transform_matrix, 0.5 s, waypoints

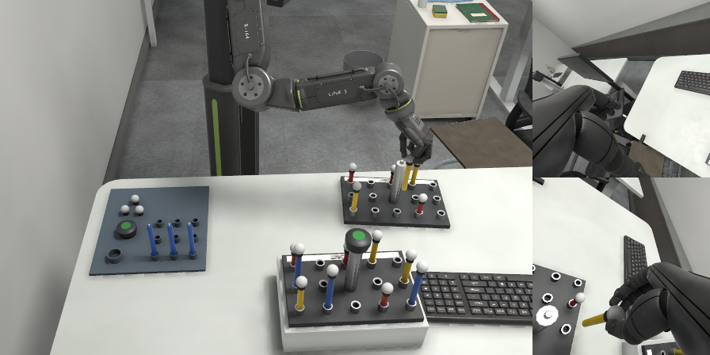R 540 -283 208, -7 -1 -100, 100 -2 -7, 14, tips 12 25 104, 21 50 105, 5 52 105, -9 36 47, -18 35 42. L 565 -68 613, 0 0 -100, -100 0 0, 81, tips 13 10 103, 18 -89 104, 3 -90 105, -11 -90 102, -24 -88 86. Base. Camera 677 -1301 957, -35 68 -64, 89 46 1
right matrix: 0.018 0.997 -0.072 0.540 1.000 -0.019 -0.014 -0.283 -0.015 -0.071 -0.997 0.208; gripper: 0.014; thumb: 0.012 0.025 0.104; index: 0.021 0.050 0.105; middle: 0.005 0.052 0.105; ring: -0.009 0.036 0.047; little: -0.018 0.035 0.042
left matrix: 0.001 -1.000 -0.002 0.565 -1.000 -0.001 0.003 -0.068 -0.003 0.002 -1.000 0.613; gripper: 0.081; thumb: 0.013 0.010 0.103; index: 0.018 -0.089 0.104; middle: 0.003 -0.090 0.105; ring: -0.011 -0.090 0.102; little: -0.024 -0.088 0.086
base: 0.000 0.000 0.000

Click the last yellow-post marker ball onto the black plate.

right matrix: -0.088 0.993 -0.078 0.613 0.996 0.087 -0.026 -0.184 -0.019 -0.080 -0.997 0.168; gripper: 0.000; thumb: 0.013 0.039 0.099; index: 0.019 0.044 0.103; middle: 0.005 0.046 0.102
left matrix: 0.001 -1.000 -0.003 0.565 -1.000 -0.001 0.003 -0.067 -0.003 0.003 -1.000 0.613
